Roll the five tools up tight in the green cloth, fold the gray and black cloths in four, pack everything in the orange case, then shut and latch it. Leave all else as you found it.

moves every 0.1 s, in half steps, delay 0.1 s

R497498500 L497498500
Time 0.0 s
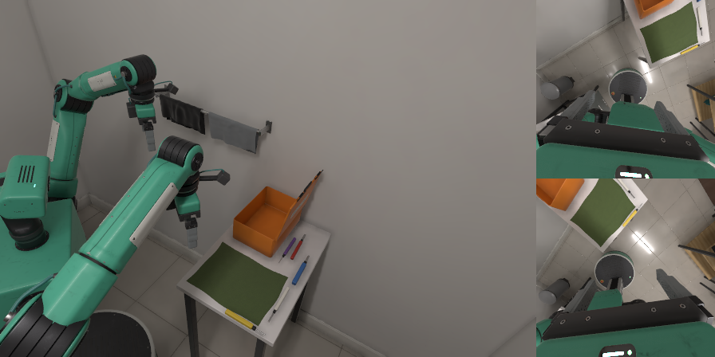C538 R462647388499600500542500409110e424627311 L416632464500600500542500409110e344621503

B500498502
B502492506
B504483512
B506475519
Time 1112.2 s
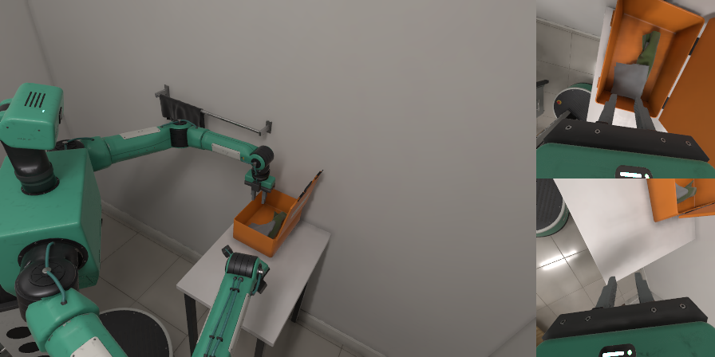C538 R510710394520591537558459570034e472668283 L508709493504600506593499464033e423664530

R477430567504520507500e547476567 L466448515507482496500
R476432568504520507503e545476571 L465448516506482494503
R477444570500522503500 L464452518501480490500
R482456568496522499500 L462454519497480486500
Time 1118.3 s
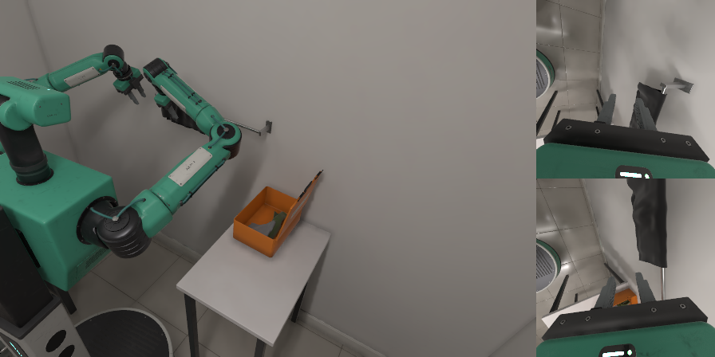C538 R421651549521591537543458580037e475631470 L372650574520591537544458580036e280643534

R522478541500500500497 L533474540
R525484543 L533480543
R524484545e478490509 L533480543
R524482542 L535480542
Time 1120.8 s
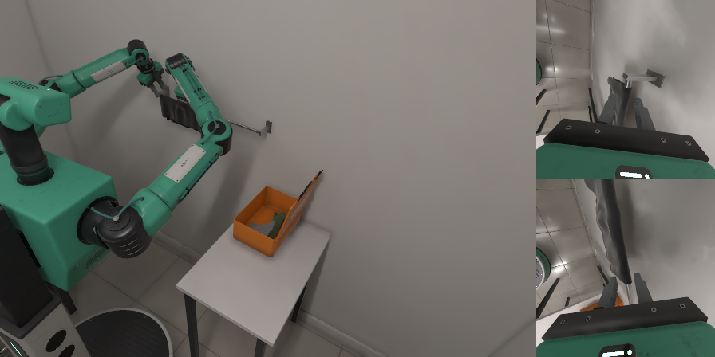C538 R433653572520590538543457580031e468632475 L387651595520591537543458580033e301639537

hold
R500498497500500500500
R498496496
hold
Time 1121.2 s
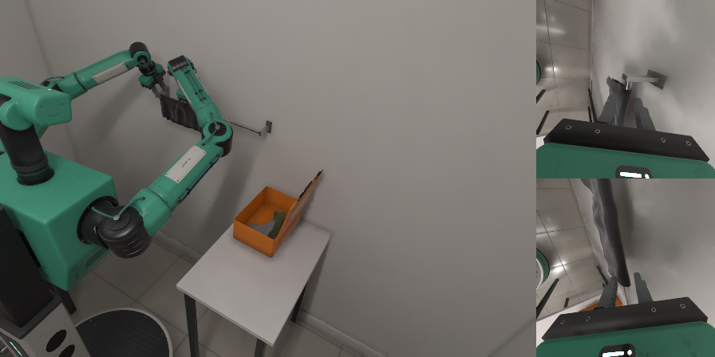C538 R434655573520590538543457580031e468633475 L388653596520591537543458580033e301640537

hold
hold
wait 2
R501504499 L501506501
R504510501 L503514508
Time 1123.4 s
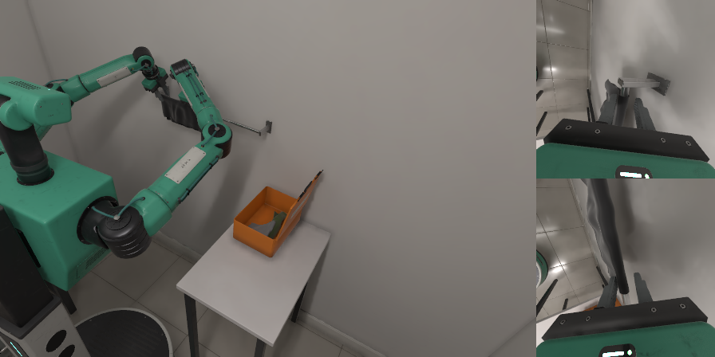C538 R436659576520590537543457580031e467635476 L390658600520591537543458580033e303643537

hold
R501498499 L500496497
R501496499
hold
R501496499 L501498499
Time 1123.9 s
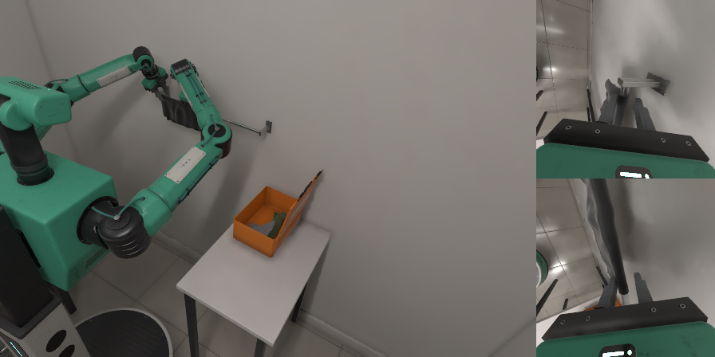C538 R436659576520591537543458580031e467635476 L390658600520591537543458580033e303643537

R501498499500500500500
hold
hold
L501498499
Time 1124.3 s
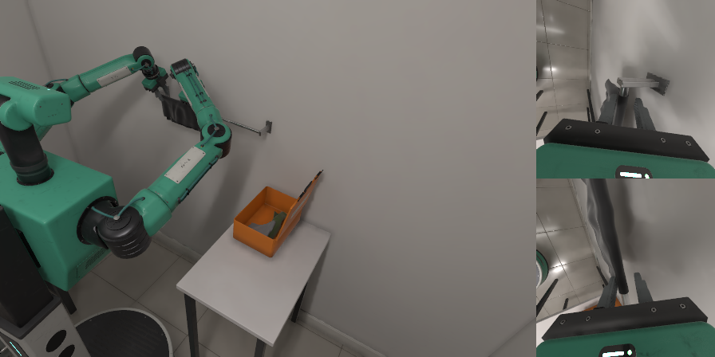C538 R436659576520591537543458580031e467635477 L390658600520591537543458580033e303643537

hold
hold
hold
hold
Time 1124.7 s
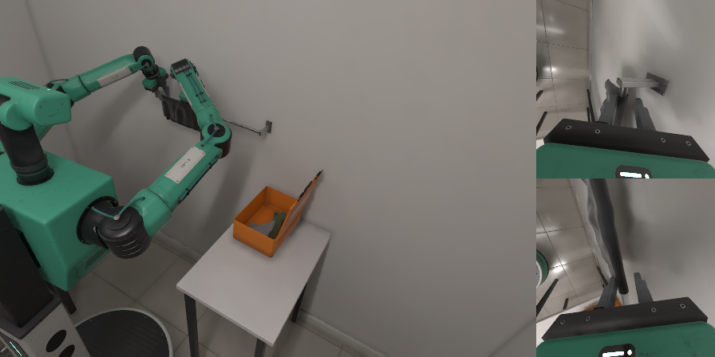C538 R436659576520591537543458580031e467635477 L390658600520591537543458580033e304643537

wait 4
L501496499
hold
L500498497500500500497
hold
L501496499
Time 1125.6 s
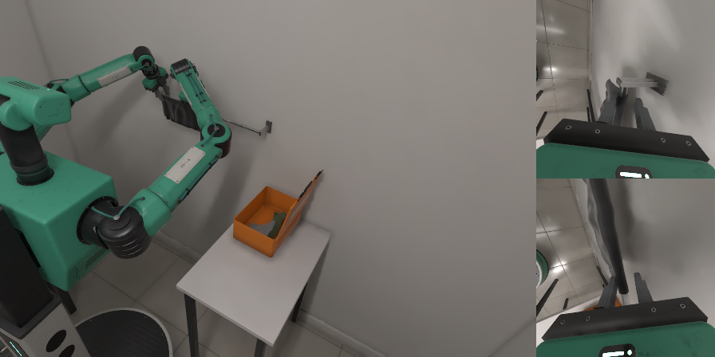C538 R436659576520591537543458580031e467635477 L390658600520591537543458580031e304643537

hold
hold
hold
hold
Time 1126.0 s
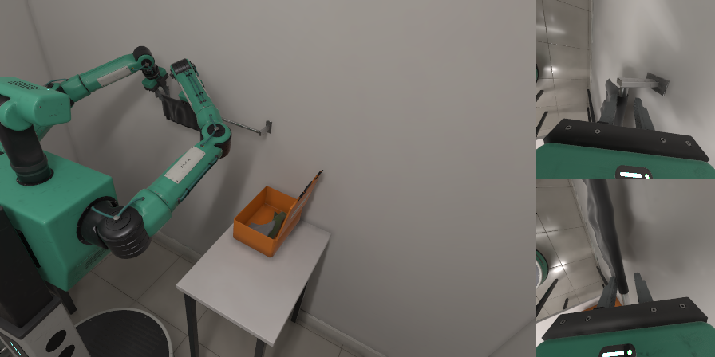C538 R436659576520591537543458580031e467635477 L390658600520591537543458580031e304642537

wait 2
R503500500 L503500500
R503502500 L503504500
R503504500 L503506503
R504506501 L503506503
R504506501 L503504500
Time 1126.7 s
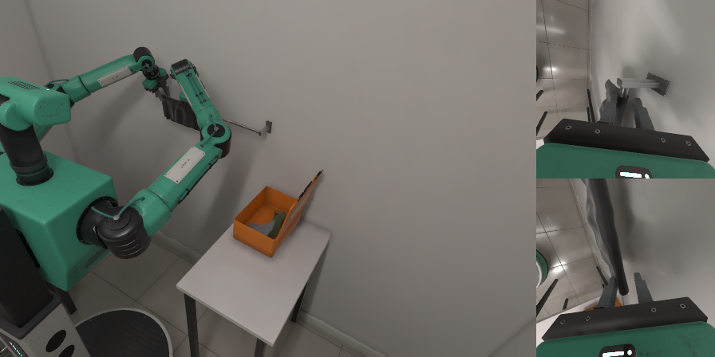C538 R436660576520591537543458580031e467636477 L390659600520591537543458580031e304643537

R504506501 L504504501
R504504501 L503506503
R503504500 L501504501
hold
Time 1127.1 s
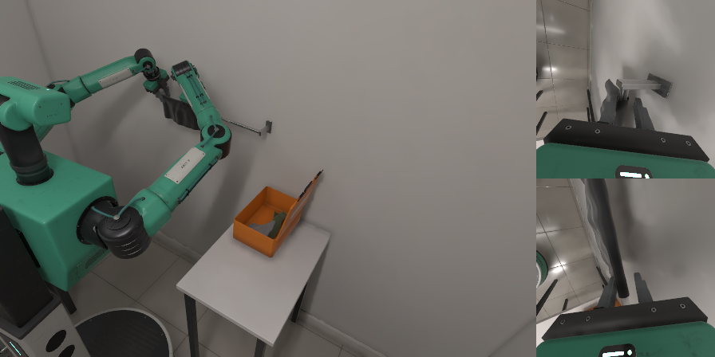C538 R436661577520591537543458580032e467637477 L390660601520591537543458580030e304644538

L501498499
L501498499
hold
hold
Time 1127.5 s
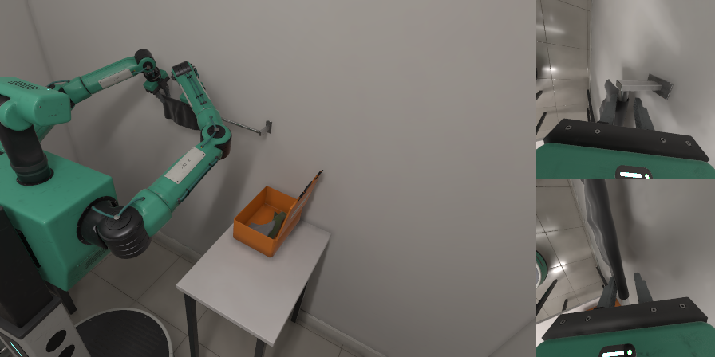C538 R436662577520591537543458580031e467637477 L390661601520591537543458580030e304644538

hold
hold
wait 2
R501500496500500500497 L501498496500500500497
R500500494 L500500494
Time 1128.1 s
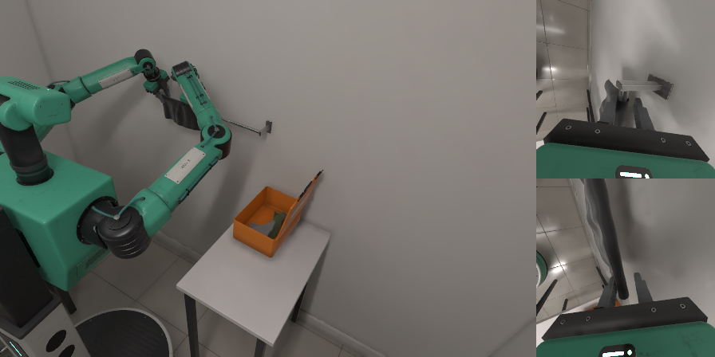C538 R436662577520591537543458580031e467637477 L390661601520591537543458580030e304644538

R498500493500500500497 L498500493
R498500493500500500497 L498500493500500500497
R498500493500500500497 L498500493
R498500493500500500497 L498500493500500500497
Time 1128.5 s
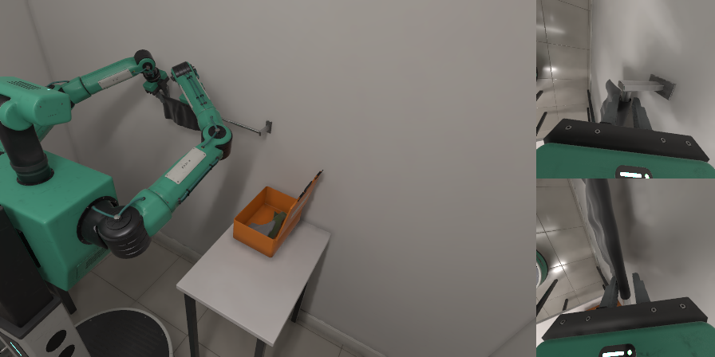C538 R436662576520591537543458580025e467637477 L390661601520591537543458580025e303644538

R497500494500500500497
R498498496500500500497 L498498496500500500497
R500498497500500500497
R500498497500500500497 L500498497501500499497
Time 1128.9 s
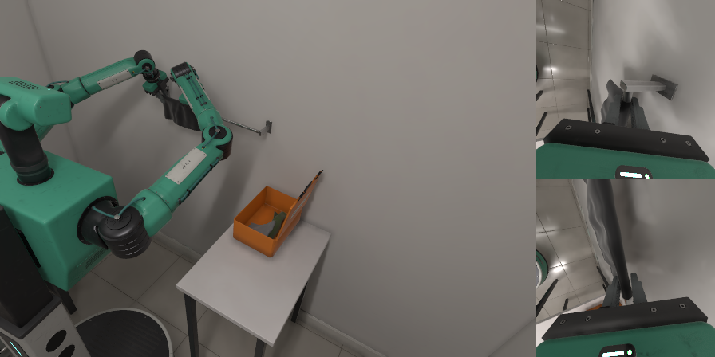C538 R436662576520591537543458580020e468637477 L390662600520591537543458580019e303645538

hold
R501496499501500501497 L500498497501500501497
hold
R501496499500500500497
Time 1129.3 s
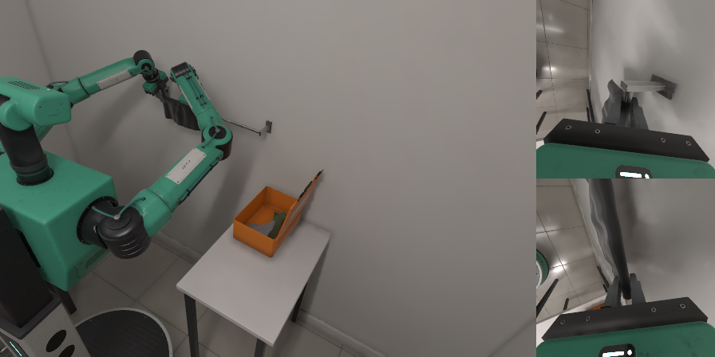C538 R436662576520591537543458580016e468637477 L390661600520590538543457580017e302645538

hold
hold
hold
hold
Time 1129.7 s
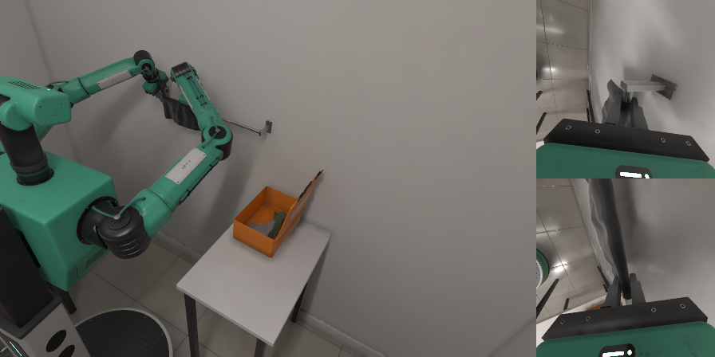C538 R436662576520591536543459580016e467637477 L390661600520590538543457580017e302645538

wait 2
R500494497 L500496497
R500490497 L500492494
R500488494 L500490494
R498484493503500500500 L498488493
R498484493 L498484493
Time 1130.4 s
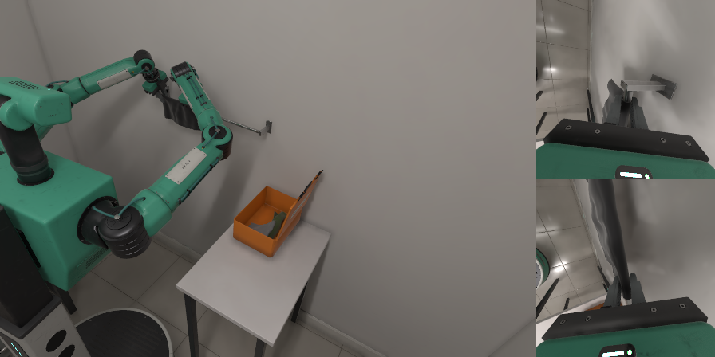C538 R436662575520591536543459580016e468637477 L390661600520591537543458580017e302644538

R500484494 L498484493
R500486494 L498486493
R500488494 L498488493
R500488494 L500490494
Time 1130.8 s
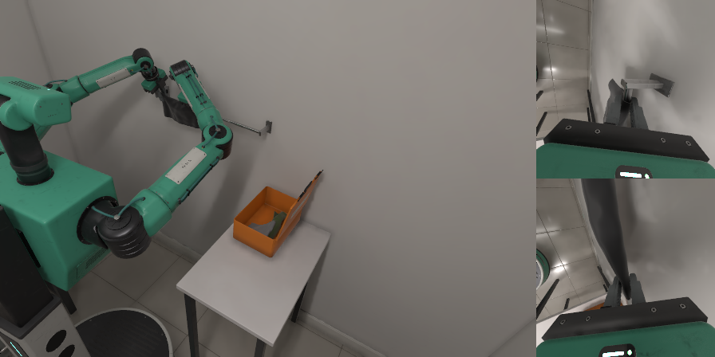C538 R435660575520591537543458580016e468636476 L389659599520591538543457580017e302643537

R500486494 L498488493
R498484493 L498486493
R500486494 L498488493
R500486494 L500490494
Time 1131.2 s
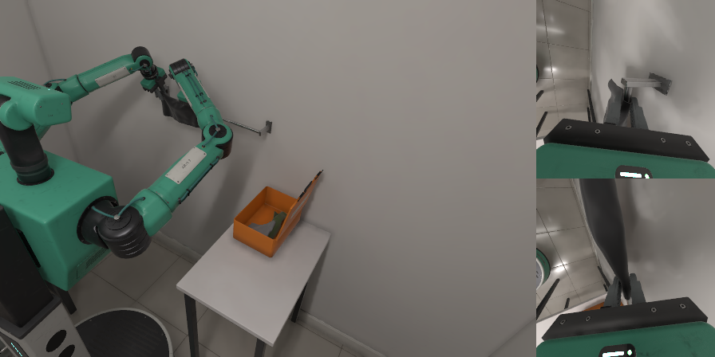C538 R435658574520591537543458580016e468636476 L389657598520591537543458580017e302643537

R501490496501500499497 L500490494
R500494494500500500497 L500492494500500500497
R498492493 L498492496500500500497
R498490493500500500497 L498492496500500500497
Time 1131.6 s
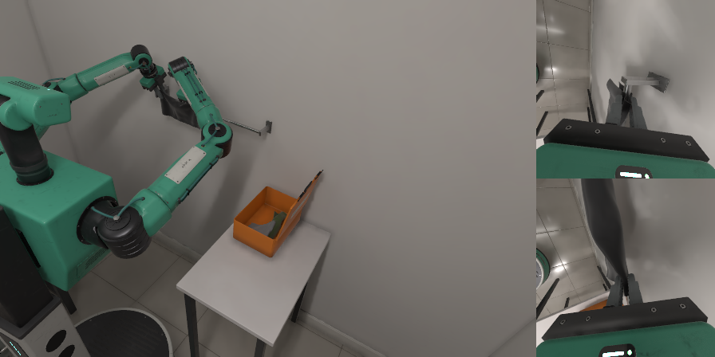C538 R435656573520591537543458580011e468635476 L389655597520591538543457580013e302642537

R498490493 L498490493500500500497
R497488492 L497486492
R497484492 L497484492500500500497
R497484492 L498484490
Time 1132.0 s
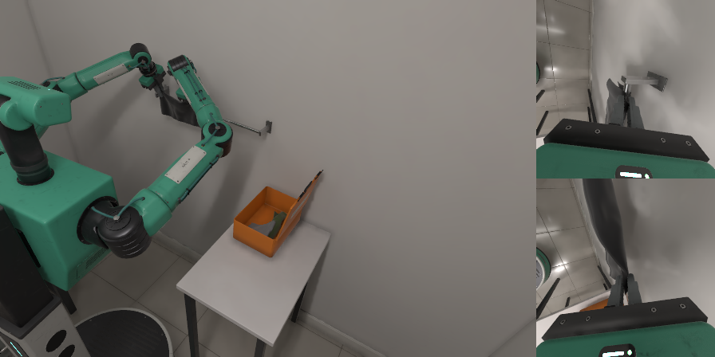C538 R434654573520591537543458580008e468634476 L388654597520591537543458580007e301641537

R497486492 L498484490
R498490493
hold
hold
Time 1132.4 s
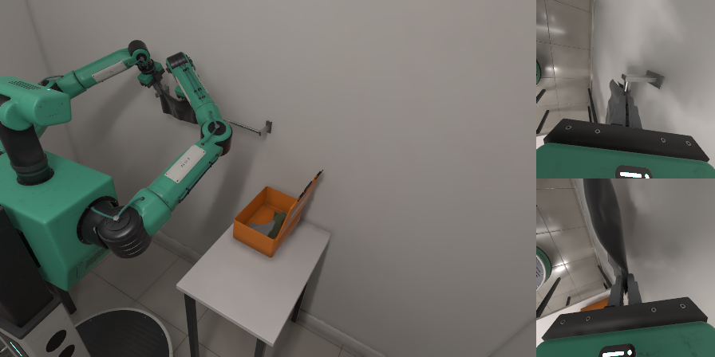C538 R434652572520591537543458580008e467632475 L388651596520591537543458580003e301639537

hold
hold
hold
hold
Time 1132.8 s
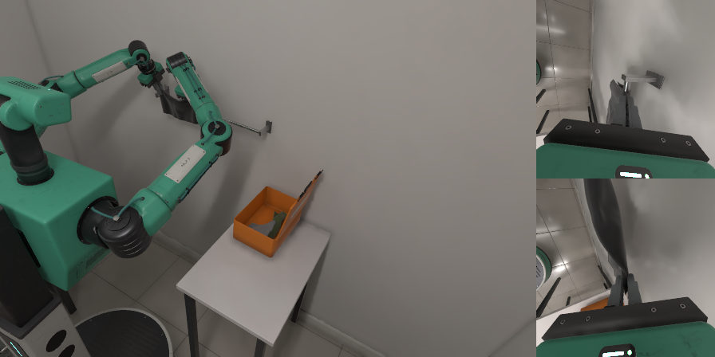C538 R434652572520591537543458580008e467632475 L388651596520591537543458580003e301639537

hold
hold
hold
hold
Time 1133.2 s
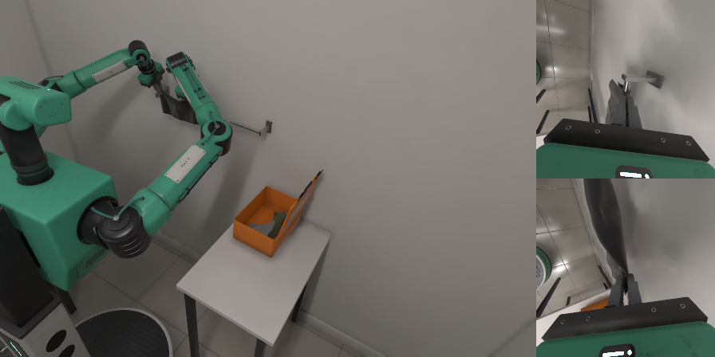C538 R434652572520591537543458580008e467632475 L388651596520591537543458580003e301639537

hold
hold
hold
hold
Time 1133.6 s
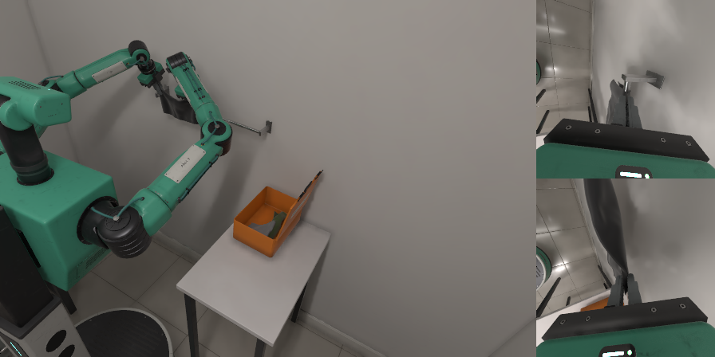C538 R434652572520591537543458580008e467632475 L388651596520591537543458580003e301639537

hold
R497478489499500501500 L497474492499500501500
R493456482496500502500 L494452486494500503500
R490448479494500503500 L493442482494502503500
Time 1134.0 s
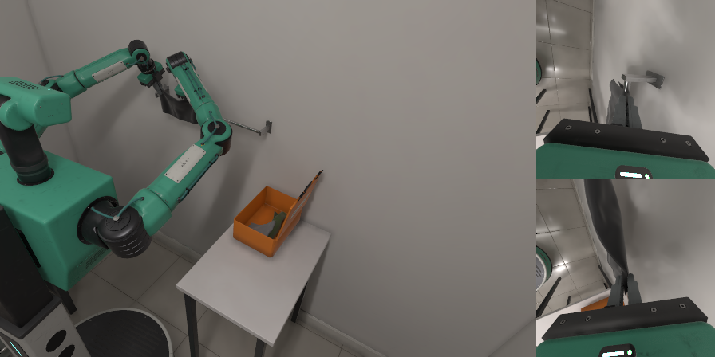C538 R433650571520591536544459580008e467631475 L387649596520591537543458580003e302638537

R491452478494498503500 L491446480494500503500
R488462469496496502500e493476496 L484456468494498503500
R482470458494496500500e501478490 L476470450494496500500
R478476451494494500500 L470474441494494500500
